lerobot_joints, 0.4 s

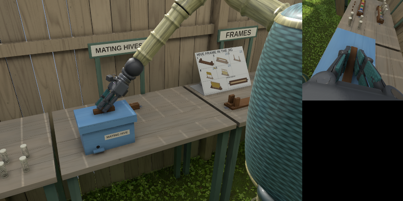R joints 117 3 34 93 55 -11 64, 802 201 1046, 22 68 -70, 95 -31 -1, 22. Torso joints 791. Base. Camera -78 685 1553, 67 -60 -44, -67 -74 -2
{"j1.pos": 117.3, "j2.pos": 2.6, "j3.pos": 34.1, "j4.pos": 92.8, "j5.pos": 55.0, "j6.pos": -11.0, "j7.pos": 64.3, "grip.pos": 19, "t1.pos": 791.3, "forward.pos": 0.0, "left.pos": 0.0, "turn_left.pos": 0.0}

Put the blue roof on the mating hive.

{"j1.pos": 117.3, "j2.pos": 2.6, "j3.pos": 34.1, "j4.pos": 92.9, "j5.pos": 55.1, "j6.pos": -10.9, "j7.pos": 64.3, "grip.pos": 28, "t1.pos": 791.4, "forward.pos": 0.0, "left.pos": 0.0, "turn_left.pos": 0.0}
